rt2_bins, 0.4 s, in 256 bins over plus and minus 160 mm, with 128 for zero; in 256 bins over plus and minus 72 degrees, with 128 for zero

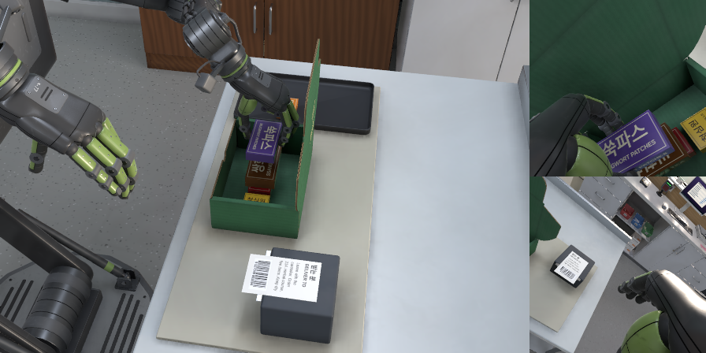R 370 -364 363, 0 0 -100, 100 0 0, 96, tips 15 -12 123, 21 106 124, 4 106 125, -13 107 122, -28 104 102. L 533 27 114, 0 1 -100, -100 0 0, 47, tips 15 -14 124, 24 -76 125, 6 -77 125, -10 -43 56, -22 -41 51. Base. Camera 676 -918 925, -11 71 -69, 99 16 1

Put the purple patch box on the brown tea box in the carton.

0 128 128 128 128 128 128 0 128 128 128 128 128 128 128 128 128 128 128 128 128 128 128 127 130 107 127 128 130 169 128 128 128 128 128 128 128 128 128 128 128 128 128 128 128 128 128 128
